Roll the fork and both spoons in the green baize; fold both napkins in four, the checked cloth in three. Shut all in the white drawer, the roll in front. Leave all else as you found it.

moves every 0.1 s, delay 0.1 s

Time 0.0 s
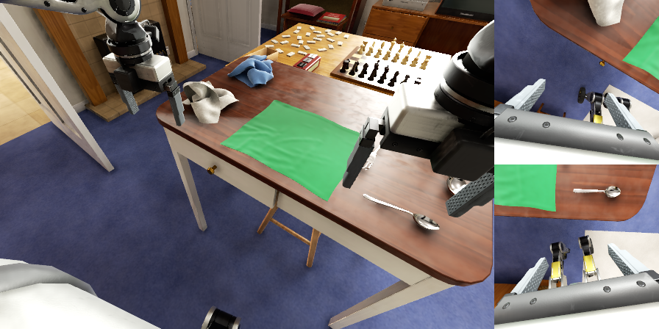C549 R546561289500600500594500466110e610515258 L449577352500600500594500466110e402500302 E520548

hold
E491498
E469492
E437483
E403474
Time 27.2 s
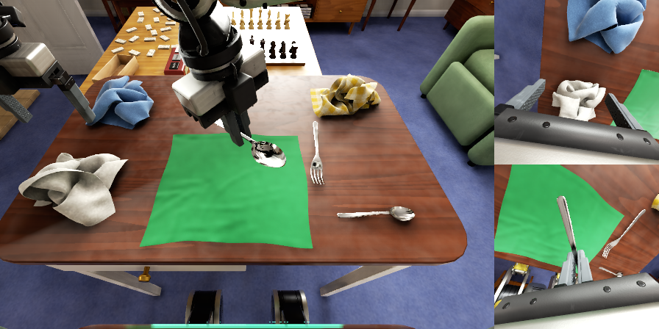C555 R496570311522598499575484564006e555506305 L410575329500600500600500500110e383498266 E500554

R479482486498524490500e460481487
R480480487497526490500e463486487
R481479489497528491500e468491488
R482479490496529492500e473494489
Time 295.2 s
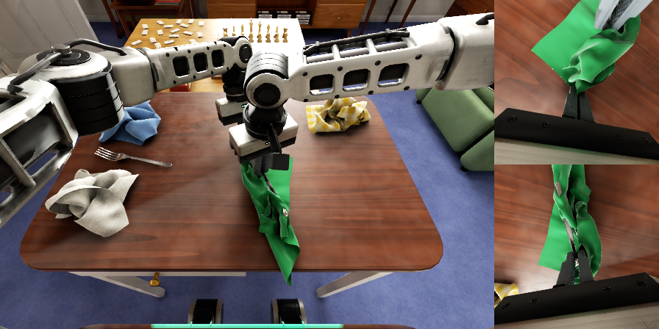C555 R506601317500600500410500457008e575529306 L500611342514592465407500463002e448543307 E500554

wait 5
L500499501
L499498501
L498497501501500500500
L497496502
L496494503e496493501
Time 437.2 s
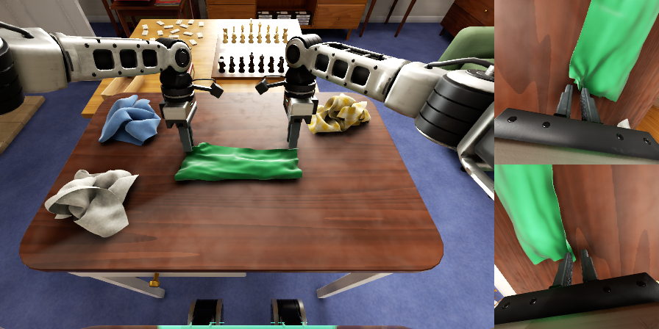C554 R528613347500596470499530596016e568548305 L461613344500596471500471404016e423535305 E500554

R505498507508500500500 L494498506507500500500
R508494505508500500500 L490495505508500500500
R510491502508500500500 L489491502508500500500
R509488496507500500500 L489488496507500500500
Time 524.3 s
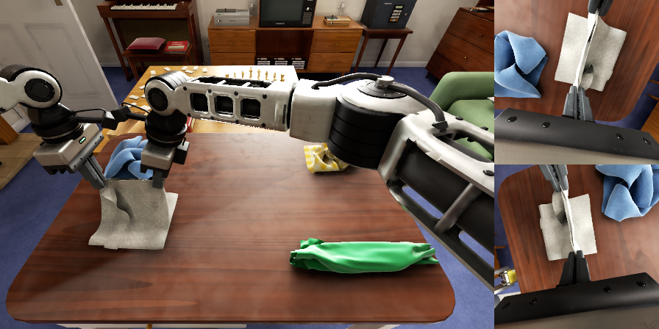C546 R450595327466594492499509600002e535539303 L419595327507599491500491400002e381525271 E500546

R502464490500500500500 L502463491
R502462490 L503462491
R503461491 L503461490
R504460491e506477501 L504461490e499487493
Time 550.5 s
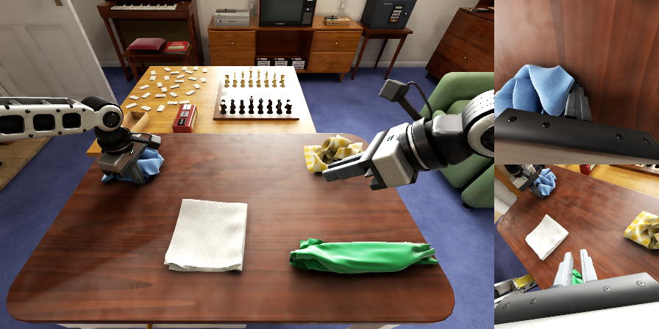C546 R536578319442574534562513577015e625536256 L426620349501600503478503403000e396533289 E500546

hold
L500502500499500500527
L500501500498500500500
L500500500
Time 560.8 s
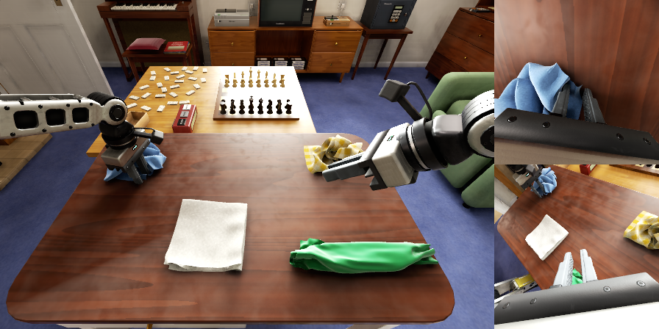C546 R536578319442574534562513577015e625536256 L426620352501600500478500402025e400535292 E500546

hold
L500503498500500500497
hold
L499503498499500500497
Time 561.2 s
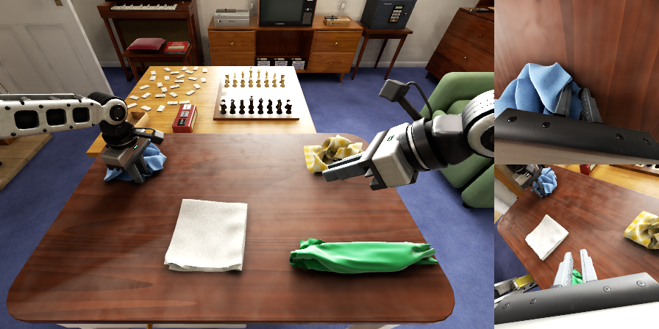C546 R536578319442574534562513577015e625536256 L426620352501600501478501403019e399535292 E500546

hold
L499503499499500501497
hold
L499503499499500500497
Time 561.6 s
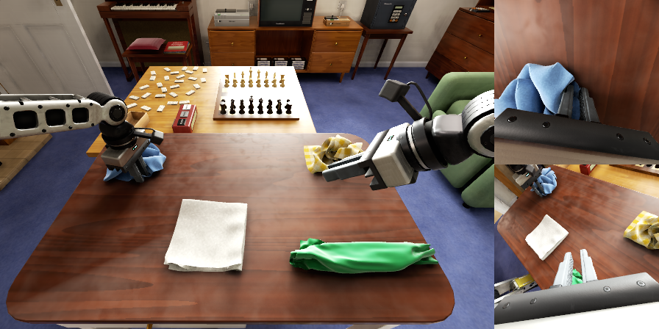C546 R536578319442574534562513577015e625536256 L426620352500600500478500403013e400535292 E500546

hold
L499503498499500500497
hold
L500503499500500500497
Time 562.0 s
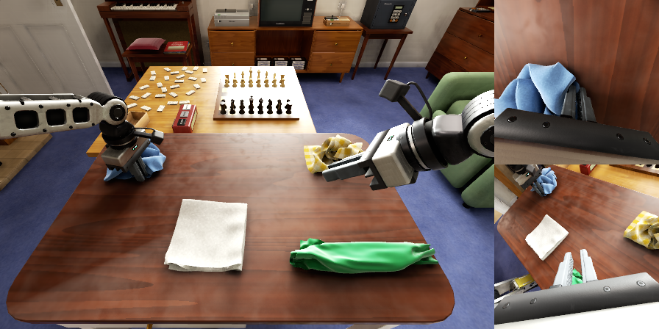C546 R536578319442574534562513577015e625536256 L426620352501600500478500403006e400535292 E500546

hold
hold
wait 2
L500503499499500500506
hold
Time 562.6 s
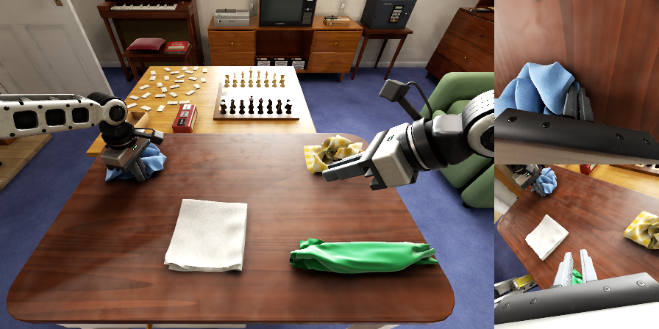C546 R536578319442574534562513577015e625536256 L426620352501600500478500402002e400535292 E500546

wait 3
L500501499
L500497499e500494500
L500491499
L500484501
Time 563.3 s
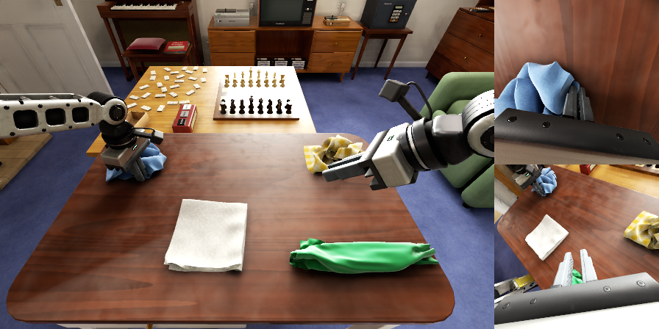C546 R536578319442574534562513577015e625536256 L426619352501600500478500402002e400534292 E500546

L500478501501499500500
L501473501501498500500
L501468502502496500500
L502464502503494499500
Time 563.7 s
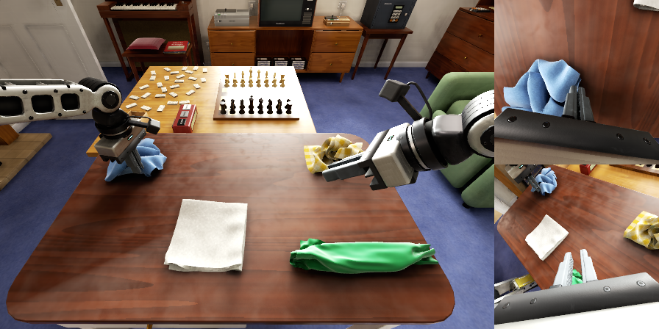C546 R536578319442574534562513577015e625536256 L426609352501600501480501402002e397528290 E500546

L503462502505491499500e491480490
L504460502507490498500e490479488
L504459502508488498500e490480487
L504459502508487498500
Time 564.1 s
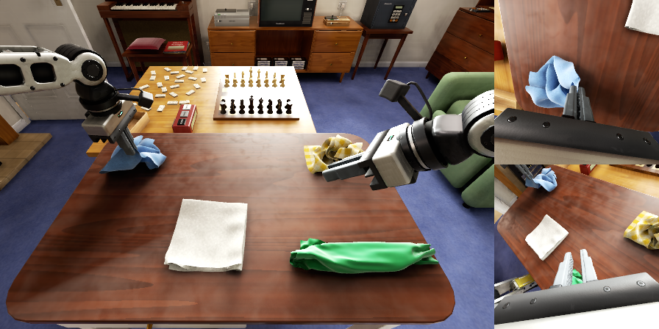C546 R536577319442574534562513577015e625536256 L428591353502599510493511401002e393519285 E500546

L505458502508486498500
L506458502508486497500
L506458502508486497500
L507459501507486496500e498483491
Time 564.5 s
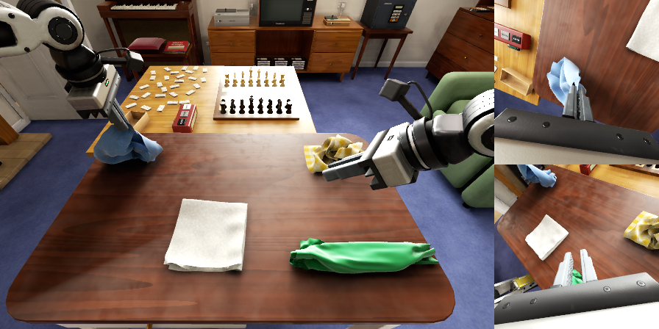C546 R536577319442574534562513577015e625536256 L430575354502598522512521403002e390514281 E500546

L509460500507486495500
L511461499507487495500
L513461499506487494500
L514462498505487492500
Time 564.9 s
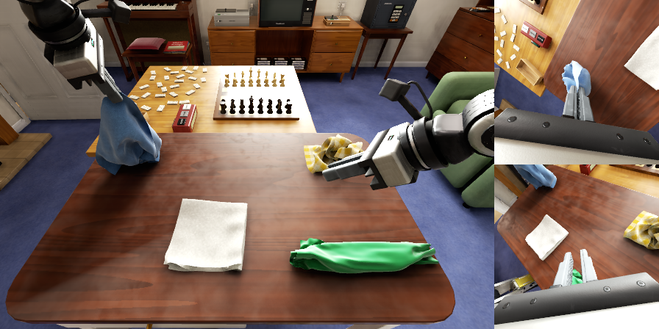C546 R536577319442574534562513577015e625536256 L434556354503594534536531412002e390507277 E500546

L515463497505487492500e502487495
L515463497505487492500e504484495
L516462497505487491500e505484495
L516463497505487491500
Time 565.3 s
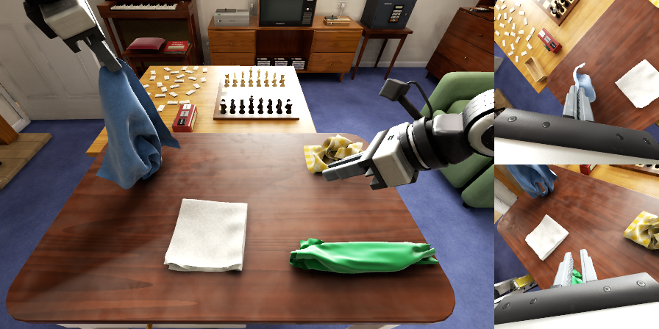C546 R536577319442574534562513577015e625536256 L441539353507590542556531424002e391500275 E500546

L516465497505487492500
L518467496504487491500
L521469494503487491500
L523472493503487490500
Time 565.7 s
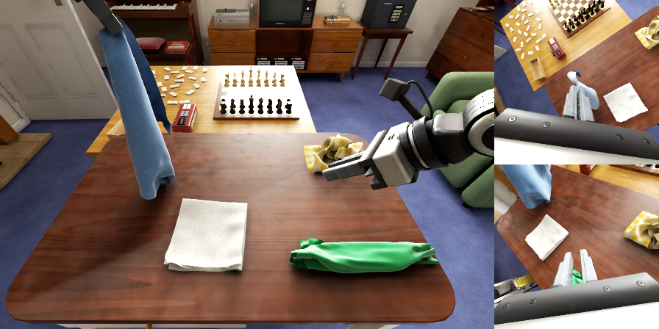C546 R536577319442574534562513577015e625536256 L448524351510586550574527439002e394495274 E500546

L526476493502488490500
L527480492501489490500e513485500
L529482491500489490500e514484500
L530483491500489489500e515486502
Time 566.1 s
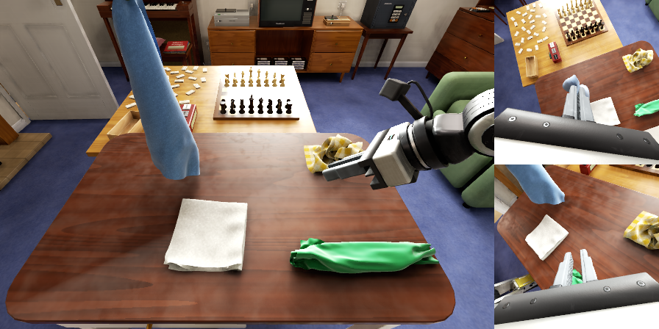C546 R536577319442574534562513577015e625536256 L458515348512584553586518452002e398490275 E500546

L528485492499489489500
L525486492499491491500
L521488493500492493500
L517491495500494494500
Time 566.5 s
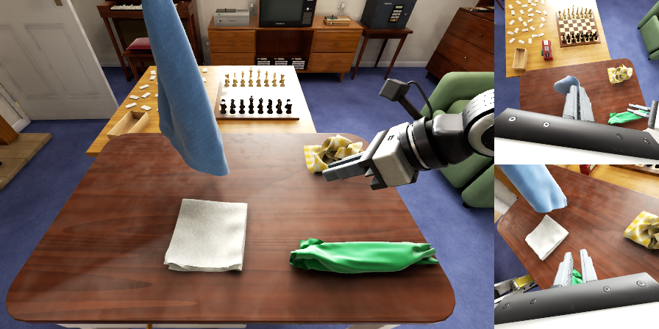C546 R536577319442574534562513577015e625536256 L470508344516582555594504466002e405485275 E500546

L511494497500496495500
L506496498500498497500
L503498499500499499500
hold
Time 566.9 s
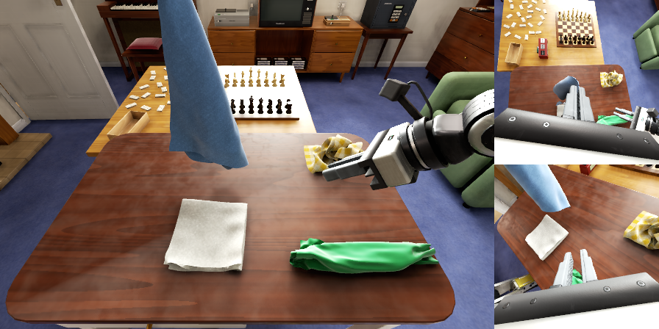C546 R536577319442574534562513577015e625536256 L475505343518581556596498473002e407483276 E500546

L500500500
hold
hold
E500496
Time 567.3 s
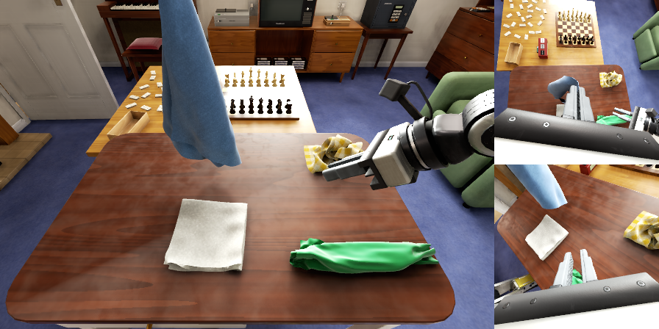C546 R536577319442574534562513577015e625536256 L476505343518581556596497473002e408483276 E500546

E500481
E500461
E500452
E500462
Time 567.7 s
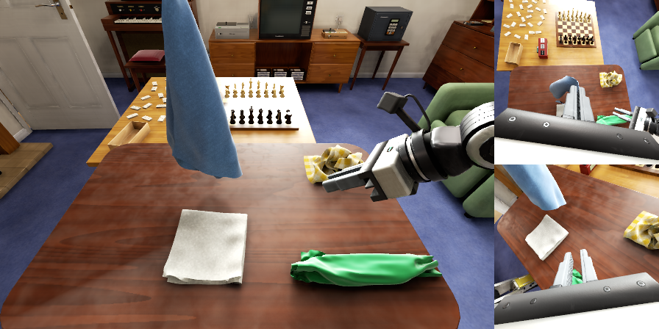C542 R536579318442574534562513577015e625537256 L476506342518581556596498473002e408484275 E500542

hold
hold
hold
hold
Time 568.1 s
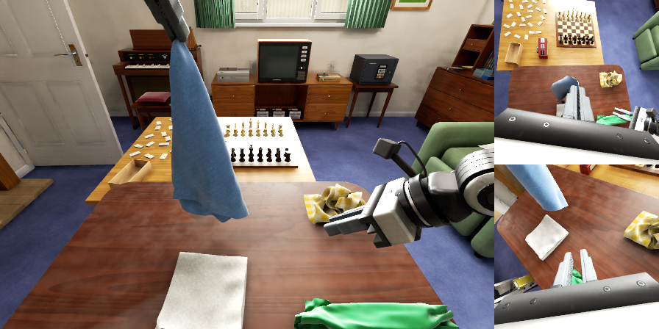C535 R536582317442574534562513577015e625540254 L476509341518581556596498473002e408487274 E500534

hold
hold
hold
hold
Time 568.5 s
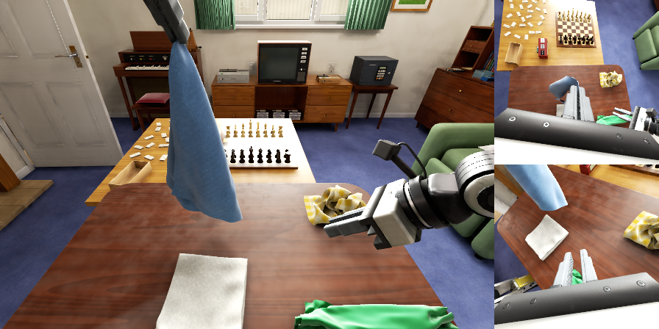C535 R536582317442574534562513577015e625540254 L476509341518581556596498473002e408487274 E500534

hold
hold
hold
hold
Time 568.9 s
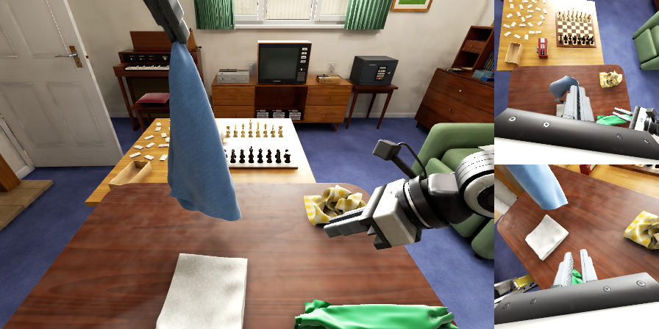C535 R536582317442574534562513577015e625540254 L476509341518581556596498473002e408487274 E500534

hold
hold
hold
hold
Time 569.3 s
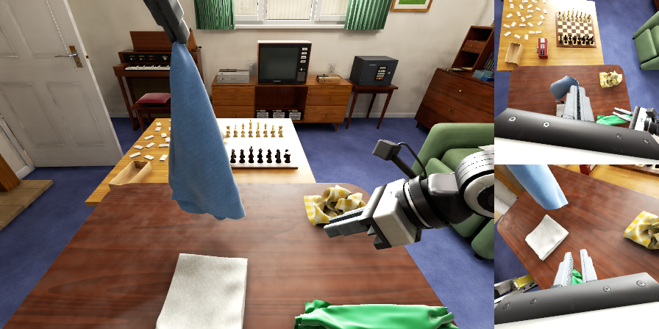C535 R536582317442574534562513577015e625540254 L476509341518581556596498473002e408487274 E500534

hold
hold
hold
hold
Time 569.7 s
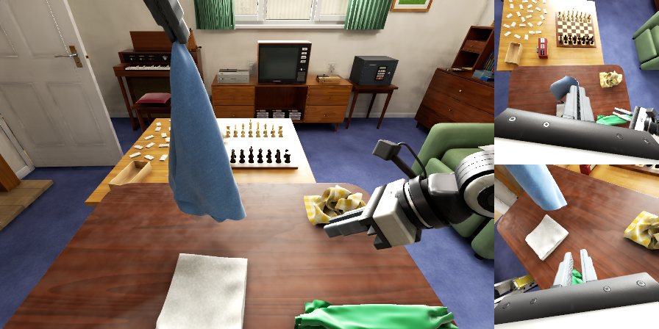C535 R536582317442574534562513577015e625540254 L476509341518581556596498473002e408487274 E500534

hold
hold
hold
hold
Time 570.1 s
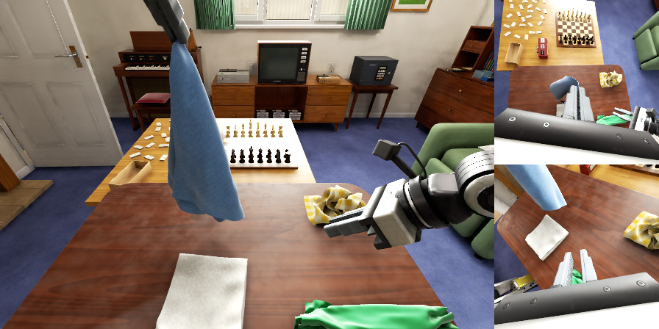C535 R536582317442574534562513577015e625540254 L476509341518581556596498473002e408487274 E500534

hold
hold
hold
hold
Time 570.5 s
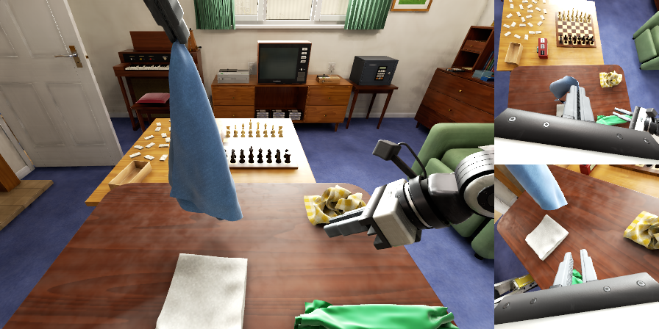C535 R536582317442574534562513577015e625540254 L476509341518581556596498473002e408487274 E500534

hold
hold
hold
hold
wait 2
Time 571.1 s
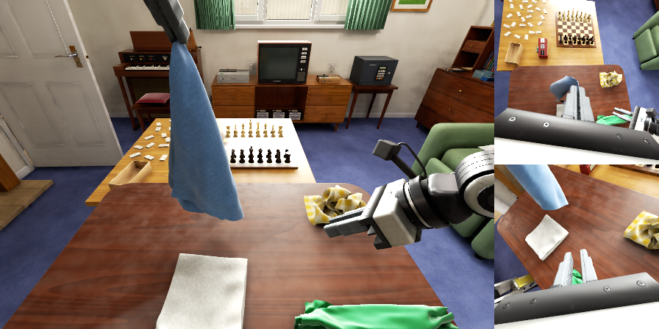C535 R536582317442574534562513577015e625540254 L476509341518581556596498473002e408487274 E500534

hold
hold
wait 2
R499500501501500500525 L500500500500499499500
L500500500500498499500
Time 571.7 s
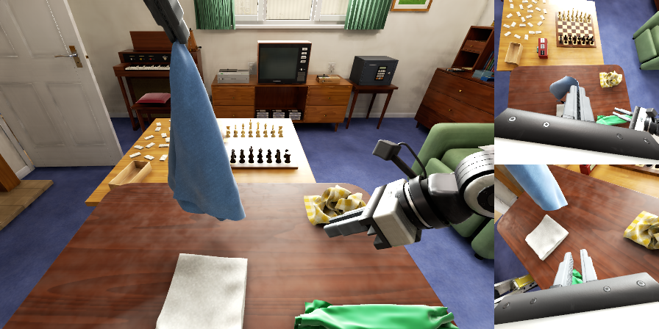C535 R536582317442574534562513577015e625540255 L476509341518581556596497473002e408487274 E500534

R498500500501500501500 L500500501499497499500
R497499500 L501500501499496498500
R496499501502501501500 L501500501499494496500
R495499502503501502500 L500500501498493496500
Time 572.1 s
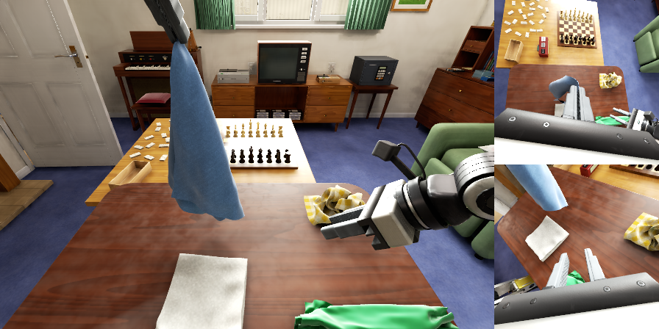C535 R536582317442573535562513577040e625540255 L476509341517581556597495477002e408487274 E500534

R495500501503501503500 L500499501498491495500
R494499502503501503500 L500500502497490494500e504496498
R493499502503501502500 L500500503497489494500
R492499503504501503500 L500500503497488493500
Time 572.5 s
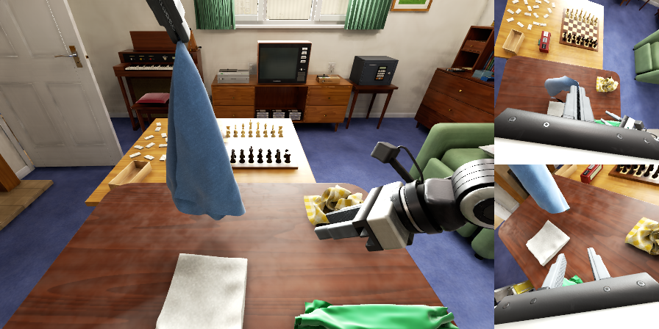C534 R533581318440569540563511577040e625541255 L476509342516582555599486492002e410485274 E500534

R492499503505502503500 L500500502497487493500
R492498502505502503500 L500500502497487492500
R492498502504501504500 L501500502497487492500
R492499502504501504500e499500502 L500500503496487492500
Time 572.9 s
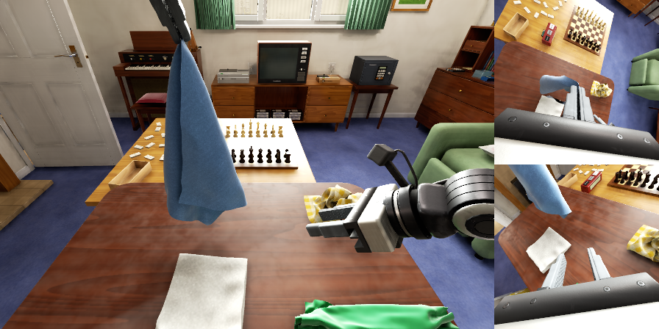C534 R529580319438564546565509576040e624542256 L476509343515583554596475512002e411485274 E500534

R492499503504501503500 L500500503496487493500
R492498503505501503500 L501500502497487493500
R492498502505502503500 L501500502497487493500
R492498502504502504500 L501499502497487492500
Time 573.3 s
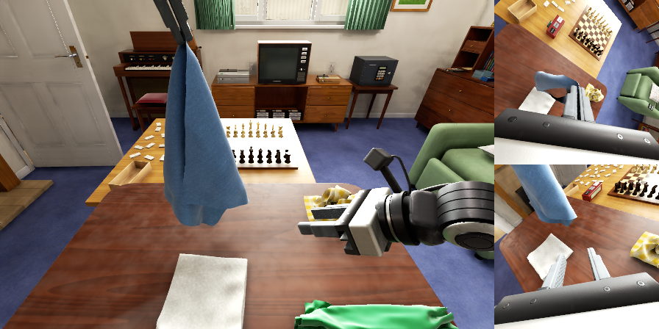C535 R526580321435557551565507575040e624544257 L476509344513584553588466532002e413484275 E500534

R492499503504501504500 L500500503496486492500
R492499503504501503500 L500501503496486492500e505497499
R493498502505502503500 L501501502497487493500
R492498502505502503500 L501499502497487493500
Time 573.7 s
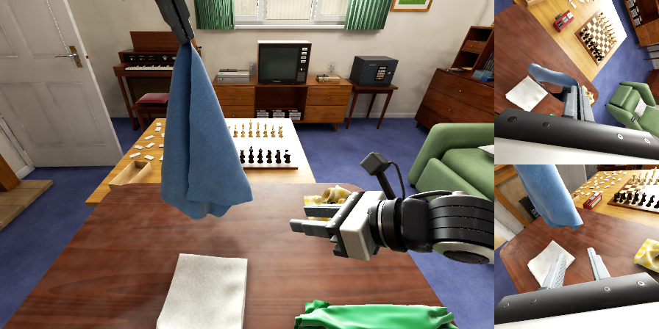C535 R523580322434551555567506574040e623546258 L476510345513585551577459549002e415484275 E500534

R492498502504501504500 L500499503497487492500
R492498502504501504500 L500501503496487492500
R492499502505501503500 L501501502496487492500
R492498502505501503500 L501500502497487493500
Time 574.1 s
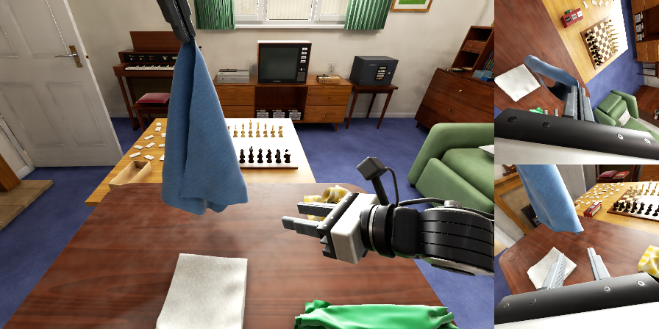C535 R519579322433544559568505573040e622550260 L477509346513586549561454565002e416483276 E500534

R493498503504502503500 L501500502497487493500
R492498502504502504500 L500499502497487492500
R492499502504501504500 L500499503497487492500e504497499
R492499502504501503500 L501500503497487492500
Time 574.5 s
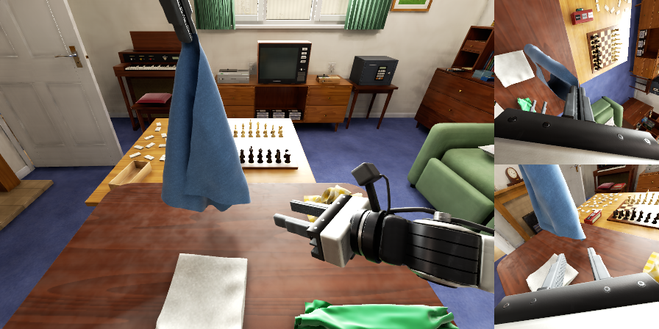C535 R515578323432535564569504572040e619557261 L477509347513587547538452579002e418482276 E500534

R493498502505502503500 L502500502496487493500
R492498502505502503500 L501500502496486493500
R492498502504501503500 L500500503497486492500
R492498502504501504500 L500500503497487492500
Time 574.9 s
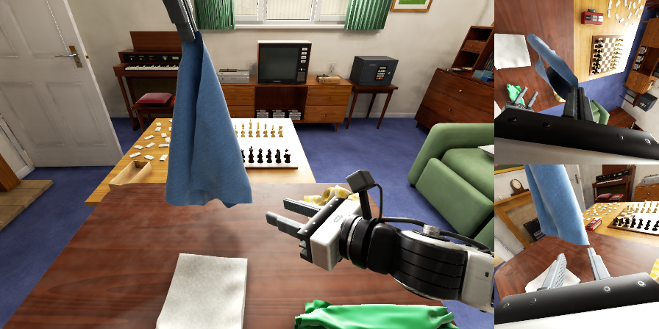C535 R512577324432529567571502571040e617561262 L477509348513588545519453586002e420482276 E500534

R492499502504501504500e494512501 L501500502496487492500
R493498502505502504500 L501500502496487493500
R493498502505502503500 L501500503497487493500
R493499502504502503500 L501500502497488493500
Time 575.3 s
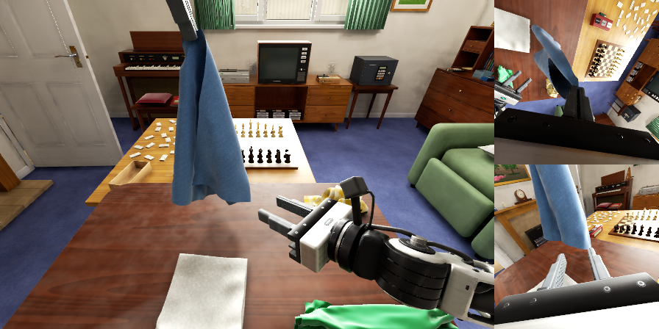C535 R509576325432520570572501569040e614567262 L478509349515589543495457590002e421482277 E500534

R493499502504501503500 L501500502497489493500
R494499501503501503500 L501500502498489494500
R495499501503501502500 L501500502498491495500
R496499501503501502500 L500499501498493496500e503497498
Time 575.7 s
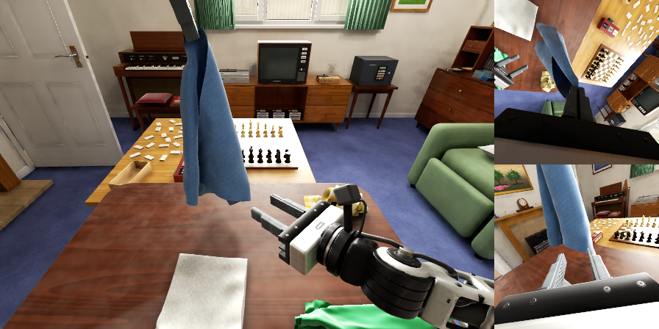C535 R506576326433513573573501568040e610574261 L478509350517589542474463589002e422482278 E500534

R497499501 L500500501498494496500
R497499501501500501500 L500499501499495497500
R498499501501500501500 L500500501499496498500
R498500500
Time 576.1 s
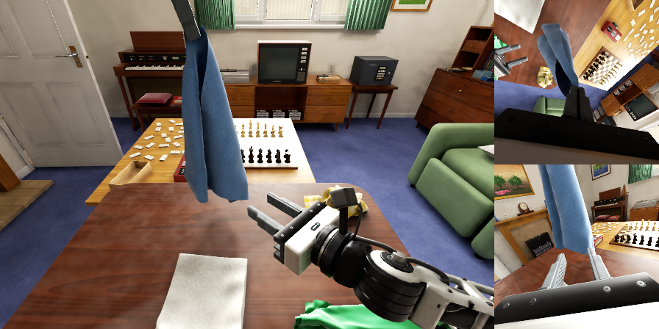C534 R505575326433510573574500567040e609576261 L478509351518589541465466587002e422482277 E500534

hold
hold
hold
hold
